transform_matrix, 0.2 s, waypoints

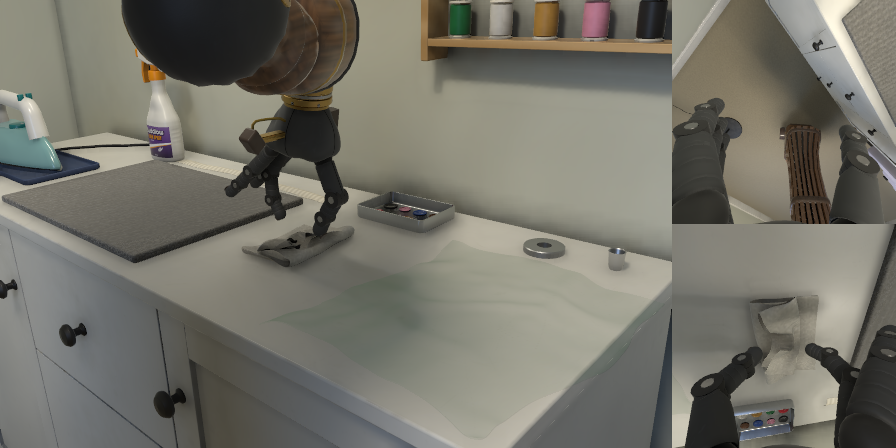R 585 -398 47, 10 12 -99, 63 76 16, 50, tips 0 -35 145, 23 101 131, 0 33 147, -23 101 131. L 700 237 229, 0 0 -100, 0 -100 0, 126, tips 0 76 145, 23 -74 147, 0 -74 147, -23 -74 147. Camera -187 -430 314, 94 -2 -34, -3 -100 -4
right matrix: -0.769 0.631 0.104 0.585 0.639 0.760 0.116 -0.398 -0.006 0.156 -0.988 0.047; gripper: 0.050; thumb: 0.000 -0.035 0.145; index: 0.023 0.101 0.131; middle: 0.000 0.033 0.147; ring: -0.023 0.101 0.131
left matrix: 1.000 0.000 -0.002 0.700 0.000 -1.000 0.000 0.237 -0.002 0.000 -1.000 0.229; gripper: 0.126; thumb: 0.000 0.076 0.145; index: 0.023 -0.074 0.147; middle: 0.000 -0.074 0.147; ring: -0.023 -0.074 0.147

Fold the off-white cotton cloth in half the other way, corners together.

right matrix: -0.769 0.601 0.216 0.570 0.639 0.722 0.266 -0.402 0.004 0.343 -0.939 0.053; thumb: 0.000 -0.034 0.145; index: 0.023 0.103 0.129; ring: -0.023 0.103 0.128
left matrix: 1.000 0.000 -0.001 0.700 0.000 -1.000 0.001 0.237 -0.001 -0.001 -1.000 0.230
